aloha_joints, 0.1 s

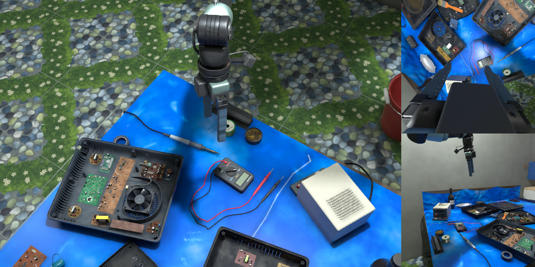R joints 4 43 -67 90 43 -90 61, 417 343 1059, 7 26 -96, 15 -96 -24, 80. Torso joints 828. Camera 529 906 1916, -7 -53 -84, -98 20 -4
[0.074, 0.752, -1.177, 1.568, 0.742, -1.568, 1.067, 1.00, 0.828]

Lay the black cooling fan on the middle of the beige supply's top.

[0.045, 0.739, -1.050, 1.507, 0.715, -1.525, 0.777, 1.00, 0.828]
